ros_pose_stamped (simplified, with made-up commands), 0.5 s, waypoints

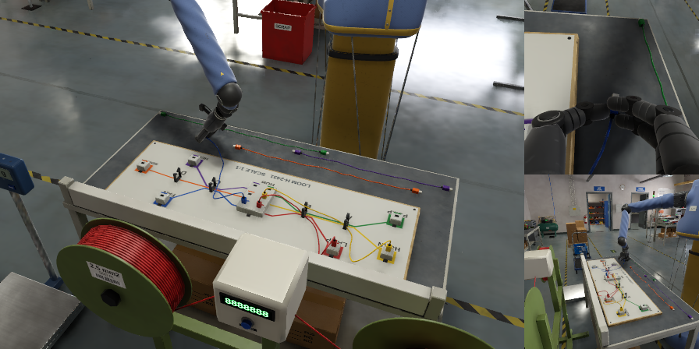R 426 -659 51, -29 -50 -81, -92 39 8, 1, tips 0 -14 159, 15 3 157, -15 17 162. Base. Camera 1975 -197 1184, -76 -10 -64, -13 99 0
pose: {position: {x: 0.4257, y: -0.6586, z: 0.0510}, orientation: {x: 0.536, y: -0.787, z: 0.133, w: 0.275}}
gripper: {position: 0.0009}
thumb: {thumb_x: 0.0000, thumb_y: -0.0138, thumb_z: 0.1591}
index: {index_x: 0.0152, index_y: 0.0025, index_z: 0.1568}
middle: {middle_x: -0.0152, middle_y: 0.0165, middle_z: 0.1618}
base: {forward: 0.0000, left: 0.0000, turn_left: 0.000}

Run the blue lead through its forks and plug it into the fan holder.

pose: {position: {x: 0.3930, y: -0.6745, z: 0.0985}, orientation: {x: 0.459, y: -0.854, z: 0.144, w: 0.197}}
gripper: {position: 0.0000}
thumb: {thumb_x: 0.0000, thumb_y: -0.0072, thumb_z: 0.1558}
index: {index_x: 0.0152, index_y: 0.0025, index_z: 0.1578}
middle: {middle_x: -0.0152, middle_y: 0.0035, middle_z: 0.1538}
base: {forward: 0.0000, left: 0.0000, turn_left: -0.001}
